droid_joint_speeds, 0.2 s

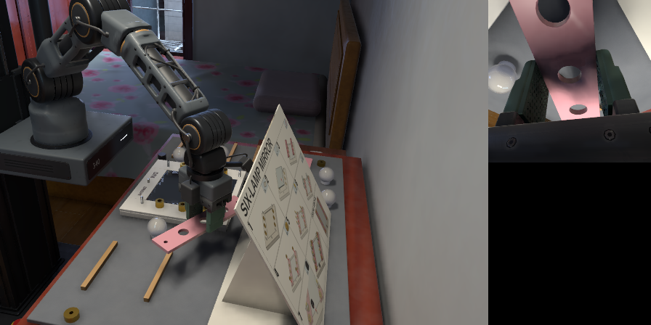R joints 31 47 75 0 58 91, 539 -284 94, 0 0 -100, 85 -52 0, 47. Torso joints 440. Base. Camera 716 -966 599, -13 87 -47, 98 18 6

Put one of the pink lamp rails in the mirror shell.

[-0.28, -0.61, 1.04, 0.02, -0.42, 1.52, 0.60, 0.000, 0.000, 0.000, 0.00]
